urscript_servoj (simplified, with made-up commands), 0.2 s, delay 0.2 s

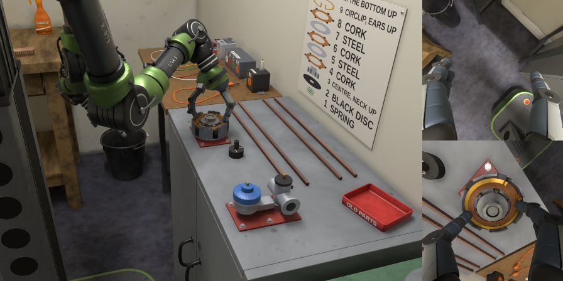R joints -49 11 96 -40 -101 -103, 423 79 966, -2 1 -100, -79 61 2, 85, tips 0 -44 145, 12 45 146, -12 72 147. L joints 102 -9 75 37 -93 9, 145 509 738, 33 33 -88, 63 -77 -5, 126, tips 0 75 145, 12 -74 147, -12 -74 147. Torso joints 747. Base. Camera 101 -938 1500, 26 82 -50, 96 -29 2
right: servoj([-0.8633, 0.1899, 1.6723, -0.6921, -1.7663, -1.7893])
right: rq_move(82)
right: set_thumb([0.000, -0.044, 0.145])
right: set_index([0.012, 0.045, 0.146])
right: set_middle([-0.012, 0.072, 0.147])
left: servoj([1.7723, -0.1621, 1.3122, 0.6431, -1.6186, 0.1619])
left: rq_move(0)
left: set_thumb([0.000, 0.075, 0.145])
left: set_index([0.012, -0.074, 0.147])
left: set_middle([-0.012, -0.074, 0.147])
set_torso([0.747])
set_base([0.000, 0.000, 0.0000])

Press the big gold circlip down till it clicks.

right: servoj([-0.8622, 0.1851, 1.6618, -0.6878, -1.7545, -1.7802])
right: rq_move(84)
right: set_index([0.012, 0.043, 0.147])
left: servoj([1.7709, -0.1630, 1.3147, 0.6433, -1.6191, 0.1639])
